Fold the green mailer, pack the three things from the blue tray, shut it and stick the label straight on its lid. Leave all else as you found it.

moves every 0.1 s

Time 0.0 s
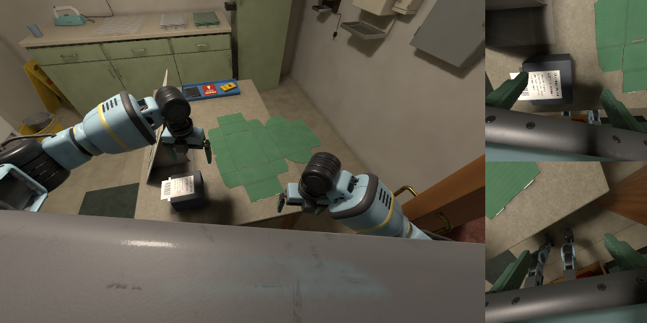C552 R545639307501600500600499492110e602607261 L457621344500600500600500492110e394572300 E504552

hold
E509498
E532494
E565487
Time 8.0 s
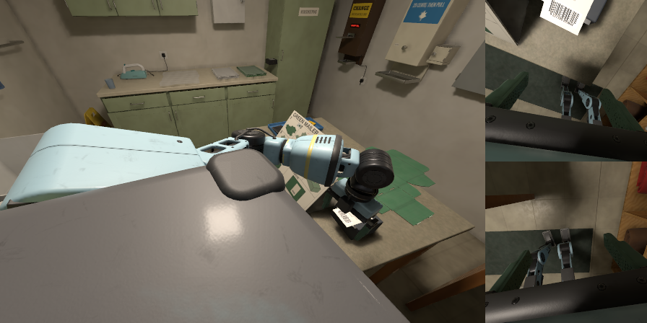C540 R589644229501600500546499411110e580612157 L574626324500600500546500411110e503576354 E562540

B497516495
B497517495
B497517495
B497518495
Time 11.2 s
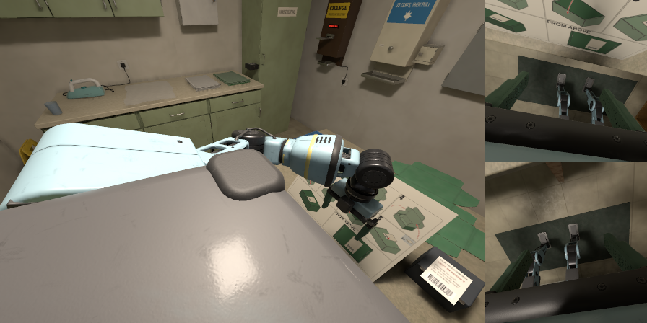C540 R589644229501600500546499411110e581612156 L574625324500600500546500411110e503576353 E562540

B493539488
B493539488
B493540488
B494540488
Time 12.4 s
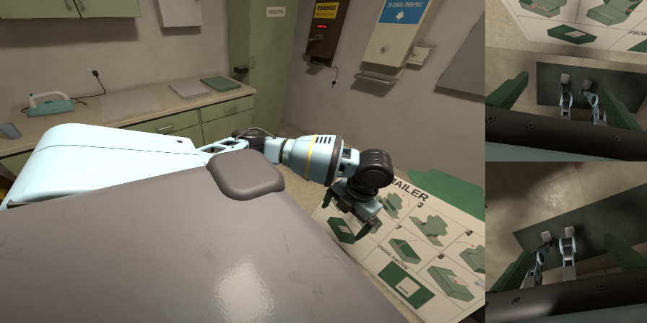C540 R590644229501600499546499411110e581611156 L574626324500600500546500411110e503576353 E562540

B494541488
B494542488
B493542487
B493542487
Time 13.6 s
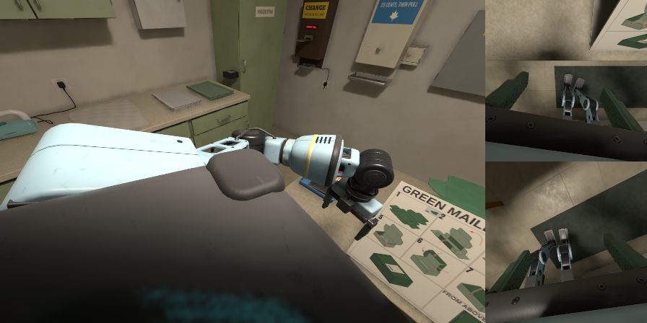C540 R590644229501600500546499411110e581612156 L574625324500600500546500411110e503576353 E562540

B493540488
B493540488
B494540488
B494540488
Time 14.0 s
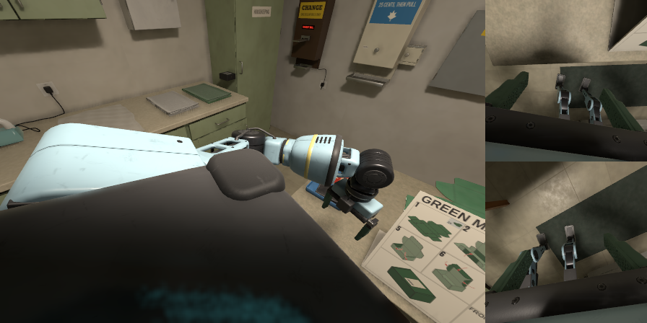C540 R590644229501600499546499411110e579611158 L574625324500600500546500411110e503576355 E562540

B493540488
B493539488
B494538489
B494538489
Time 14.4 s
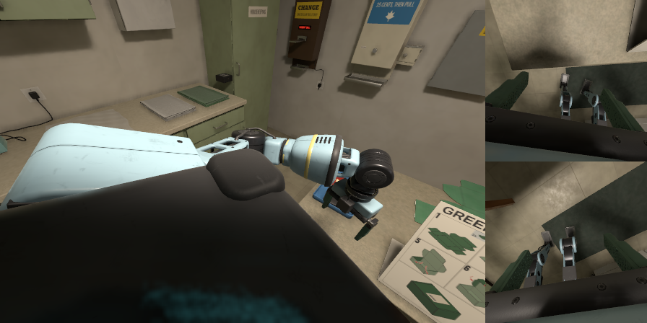C540 R590644229501600499546499411110e581612156 L574625324500600500546500411110e504576353 E562540

B494537489
B494537488
B494537489
B494536489
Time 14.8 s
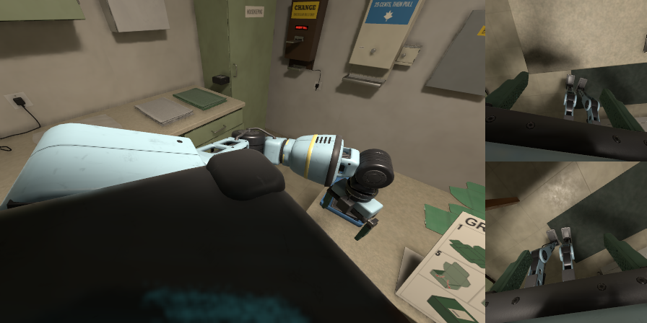C540 R590644229501600500546499411110e581612156 L574625324500600500546500411110e503576353 E562540

B494535490
B494535490
B494535490
B494534489
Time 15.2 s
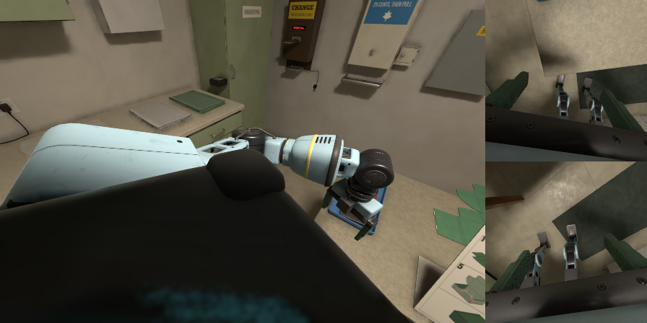C540 R590644229501600500546499411110e581612156 L574626324500600500546500411110e503576353 E562540

B494533490
B495532490
B495532491
B495531491
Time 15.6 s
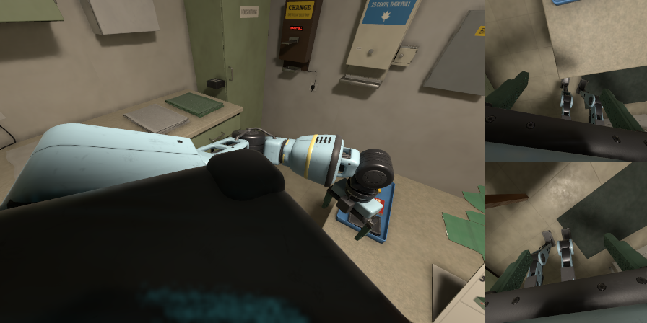C540 R590644229501600500546499411110e581612156 L574625324500600500546500411110e503576353 E562540

B495531491
B495530491
B495529491
B495528491
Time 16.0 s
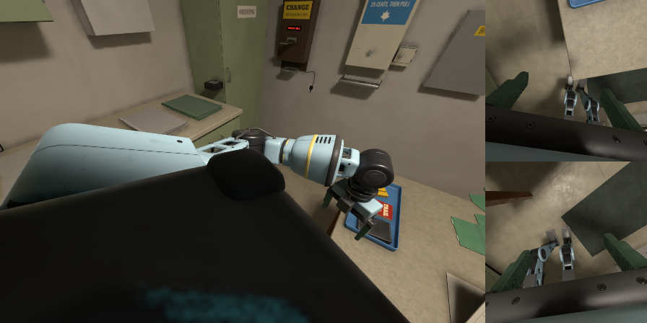C540 R590644229501600499546499411110e581612156 L574626324500600500546500411110e503576353 E562540

B495527492
B496526492
B496525493
B496525493
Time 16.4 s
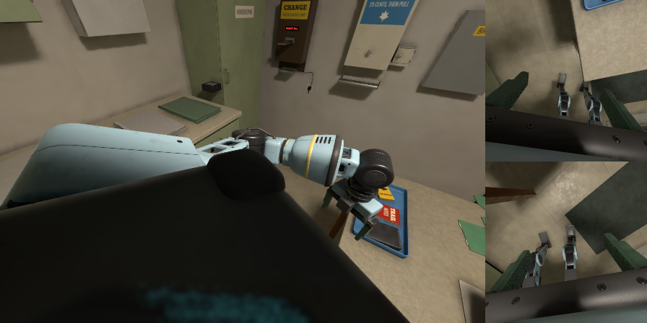C540 R590644229501600499546499411110e581612156 L574626324500600500546500411110e503576353 E562540

B496524493
B496523493
B496522493
B496521493
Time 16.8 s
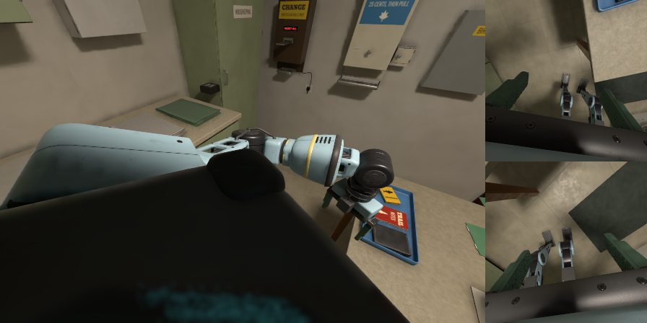C540 R590644229501600499546499411110e581611156 L574626324500600500546500411110e504576353 E562540

B497520494
B497519495
B497519495
B497517495
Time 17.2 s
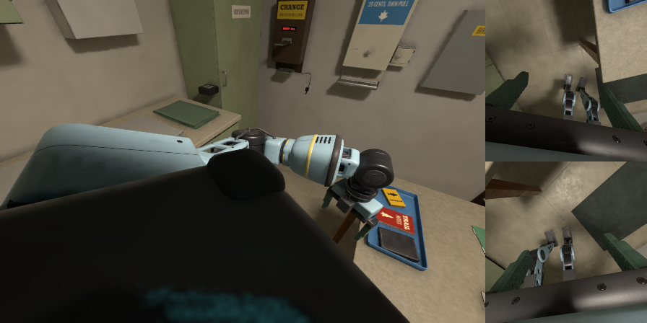C540 R589644229501600499546499411110e581611156 L574626324500600500546500411110e503576353 E562540

B497516495
B497515495
B498514495
B498514496
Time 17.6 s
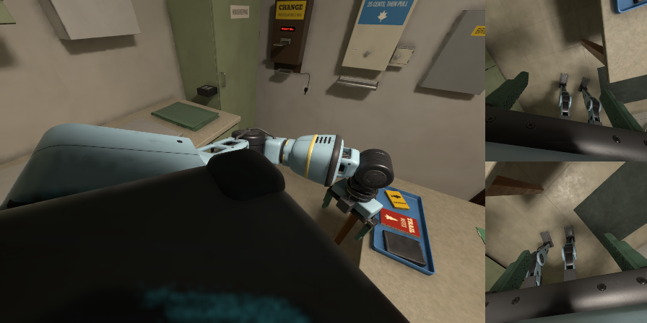C540 R590644229501600499546499411110e581612156 L574625324500600500546500411110e504576353 E562540

B498513497
B498511497
B498510497
B498509497
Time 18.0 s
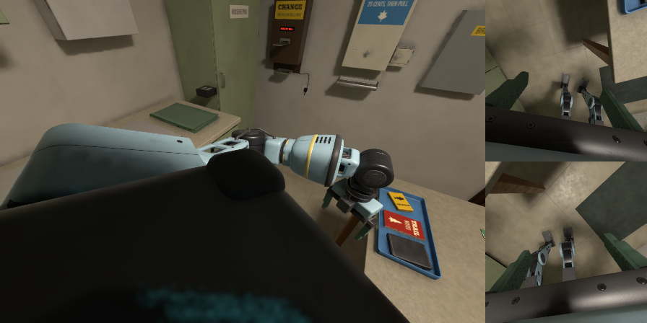C540 R590644229501600499546499411110e581611156 L574626324500600500546500411110e503576353 E562540

B498508497
B499507498
B499506498
B499505498
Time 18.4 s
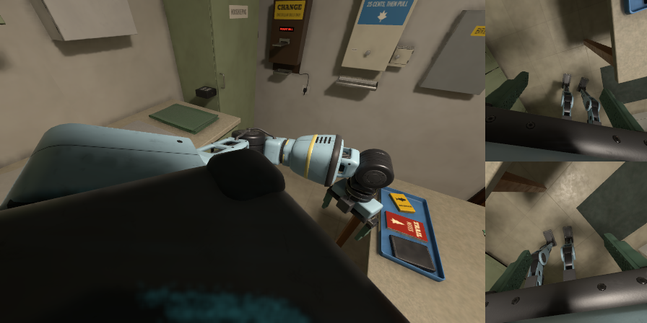C540 R590644229501600499546499411110e581611156 L574626324500600500546500411110e504576353 E562540

B499504499
B500503500
B500502500
hold
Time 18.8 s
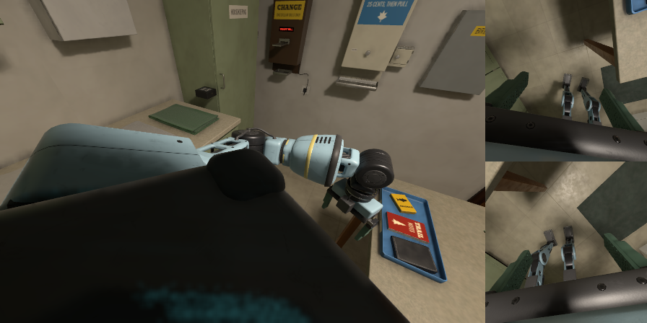C540 R590644229501600499546499411110e581612156 L574626324500600500546500411110e504576353 E562540

hold
B500501499
B501503498
B502504497
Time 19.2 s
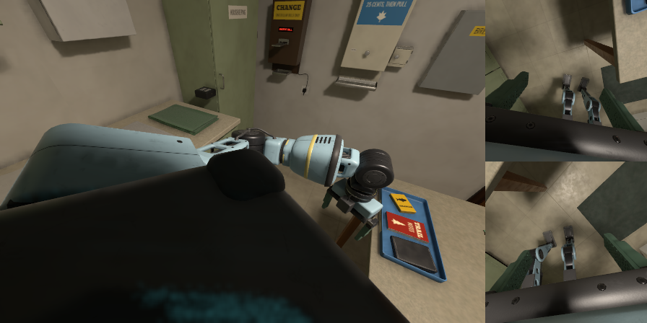C540 R590644229501600500546499411110e581612157 L574625324500600500546500411110e503576354 E562540

B502505497
B502506497
B502508496
B502509495
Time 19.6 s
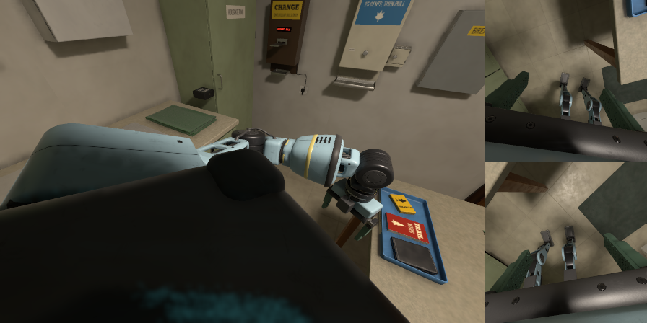C540 R589644229501600500546499411110e580612157 L574626324500600500546500411110e503576354 E562540

B503509494
B504510494
B504511494
B504513493
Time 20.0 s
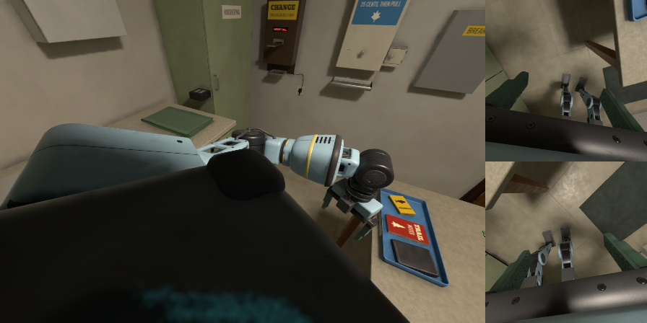C540 R589644229501600500546499411110e581612156 L574626324500600500546500411110e503576353 E562540

B505514492
B505515491
B505516491
B506517490
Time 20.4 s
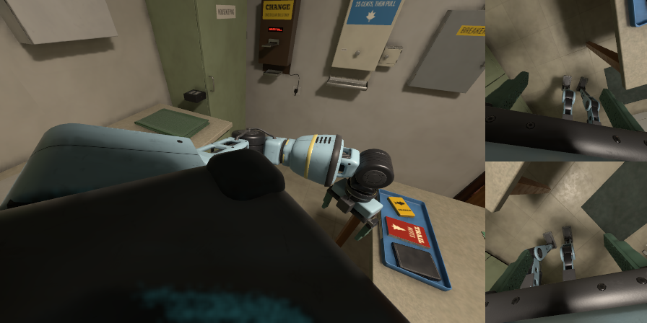C540 R589644229501600500546499411110e581612156 L574626324500600500546500411110e503576353 E562540

B506517490
B506518489
B507520489
B507521488
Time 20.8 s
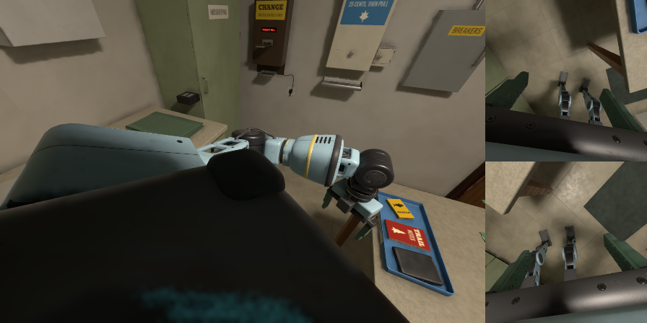C540 R590644229501600500546499411110e581612157 L574625324500600500546500411110e503576353 E562540

B507522487
B508523487
B508524487
B508524486
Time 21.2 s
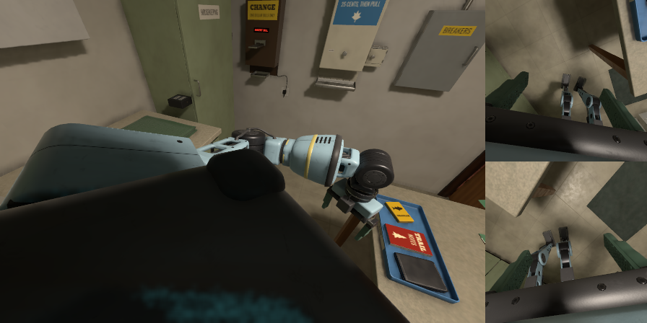C540 R590644229501600500546499411110e581612157 L574625324500600500546500411110e503576353 E562540

B509525485
B510527484
B509527484
B509528484
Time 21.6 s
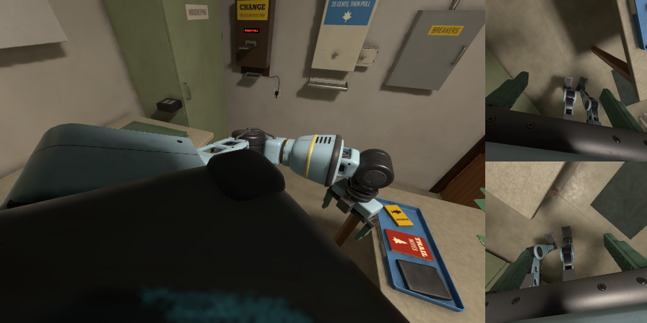C540 R589644229501600499546499411110e581611156 L574626324500600500546500411110e503576353 E562540

B510529483
B511530483
B511530482
B511531482
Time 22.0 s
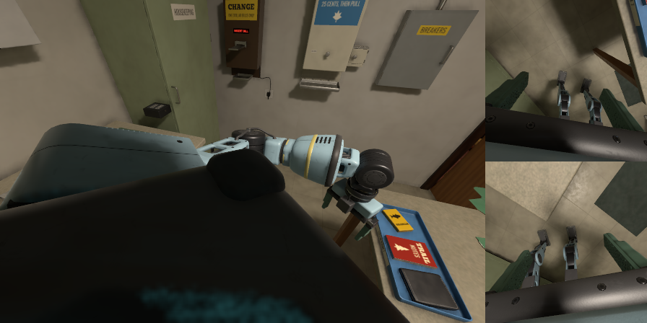C540 R590644229501600500546499411110e581612156 L574626324500600500546500411110e503576353 E562540

B511532481
B511533481
B511533481
B512534481
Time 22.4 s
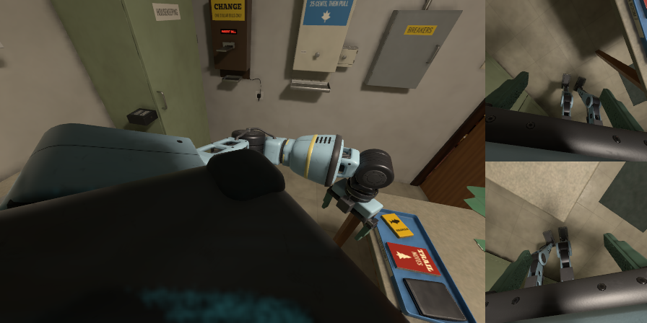C540 R590644229501600500546499411110e581612156 L574625324500600500546500411110e504576353 E562540

B512534480
B512535479
B513536479
B513537479
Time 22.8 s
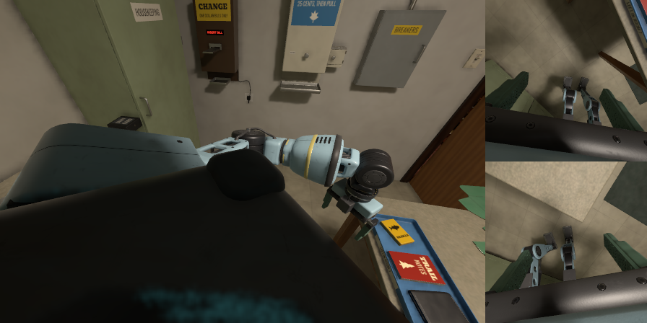C540 R590644229501600500546499411110e581612157 L574625324500600500546500411110e504576353 E562540

B513537479
B513537478
B513538478
B513538478
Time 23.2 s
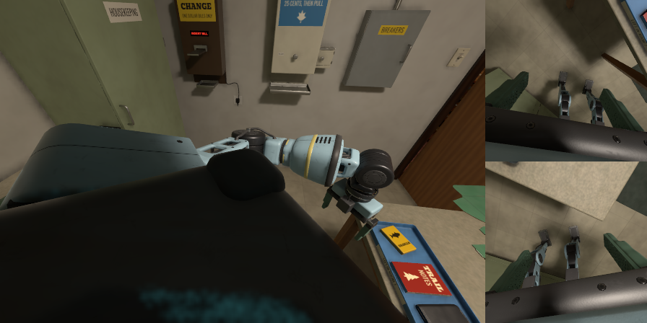C540 R589644229501600500546499411110e581612157 L574625324500600500546500411110e503576353 E562540

B514538478
B514539477
B514540477
B514540477
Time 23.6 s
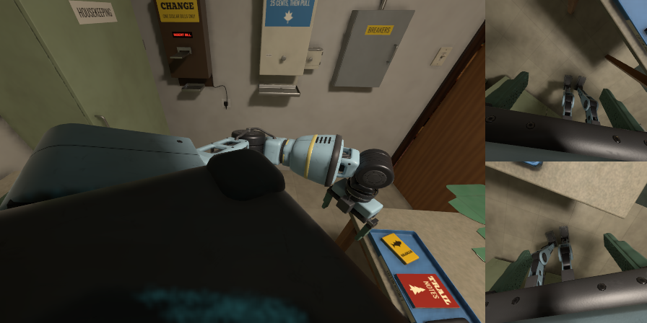C540 R589644229501600500546499411110e581612156 L574626324500600500546500411110e503576353 E562540

B514540477
B514540476
B514541476
B514541476
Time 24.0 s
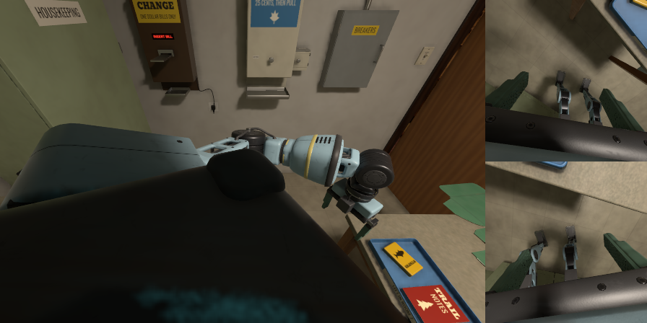C540 R590644229501600500546499411110e580612158 L574625324500600500546500411110e504576356 E562540

B515541477
B515541476
B514541476
B514541476
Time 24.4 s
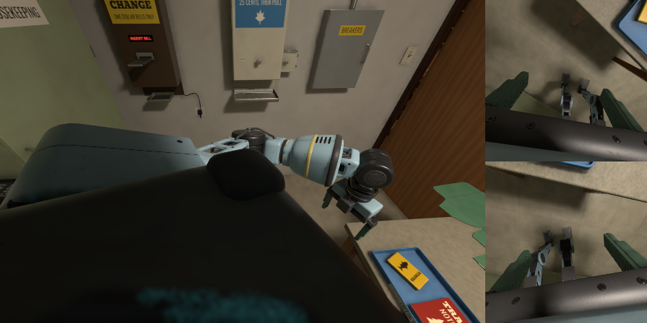C540 R589644229501600500546499411110e581611156 L574626324500600500546500411110e503576353 E562540

B515541476
B515541476
B515541476
B514541476
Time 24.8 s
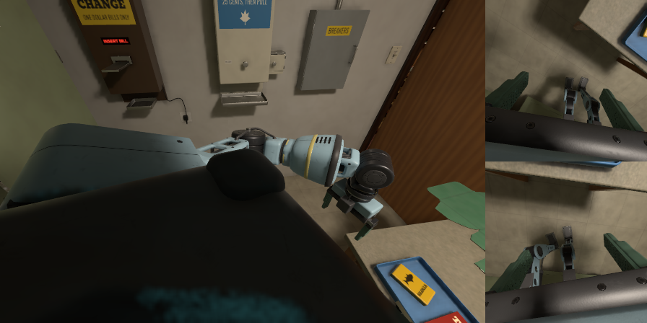C540 R589644229501600500546499411110e581611156 L574626324500600500546500411110e503576353 E562540

B514542476
B514541476
B515541476
B515541476
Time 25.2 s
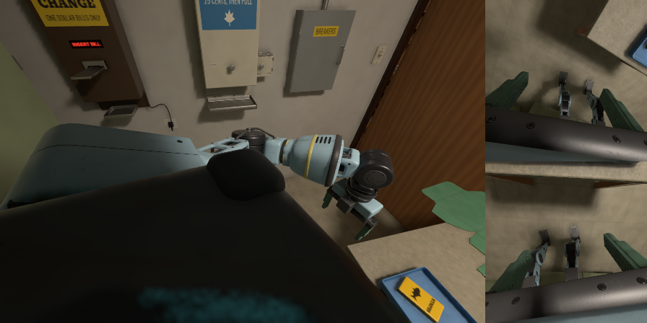C540 R590644229501600500546499411110e581611156 L574625324500600500546500411110e504576353 E562540

B515541476
B514541477
B514540477
B514540477
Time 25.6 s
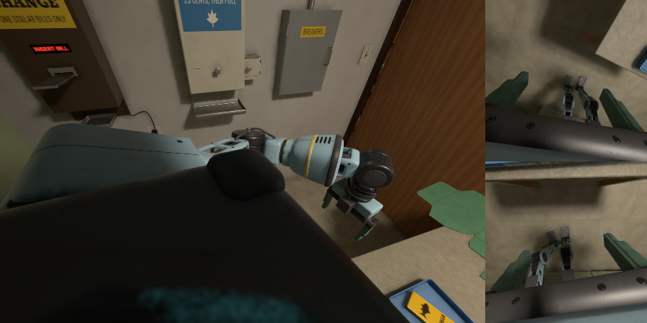C540 R590644229501600500546499411110e581611156 L574625324500600500546500411110e504576353 E562540

B514540477
B514539477
B514539477
B513539477
